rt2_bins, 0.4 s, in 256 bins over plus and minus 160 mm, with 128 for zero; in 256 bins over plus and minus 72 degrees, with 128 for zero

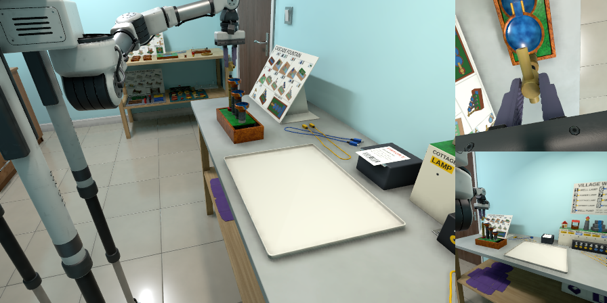R 717 360 1049, -1 0 -100, -100 5 1, 20. Base. Camera 315 -689 1262, 29 83 -48, 93 -35 -4

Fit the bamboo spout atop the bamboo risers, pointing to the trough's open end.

0 128 128 120 128 128 127 254 128 128 128
